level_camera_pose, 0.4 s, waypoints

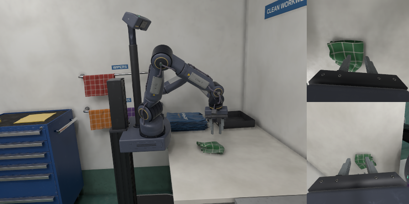R 316 400 1039, 11 97 20, -96 4 29, 44. L 386 527 1287, -5 99 -9, 100 6 7, 43. Base. Camera 1420, -1 22 98, 100 7 0
R579600510511597520404504529044 L597632572495599491600506507043 B500500500

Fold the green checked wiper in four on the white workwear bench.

R591630535499599513410493543044
